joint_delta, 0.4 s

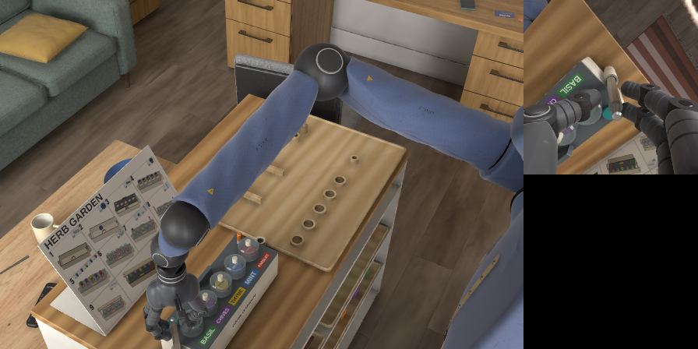R joints 112 -11 -112 82 -65 23 139, 709 326 179, 3 4 -100, 70 72 5, 23, tips 0 -23 177, 15 22 178, -15 22 179. Torso joints 665. Base. Camera 131 930 1407, 37 -63 -68, -86 -51 0

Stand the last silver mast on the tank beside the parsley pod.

R544526518515481538489501t500500500i500500500m500500500 T502
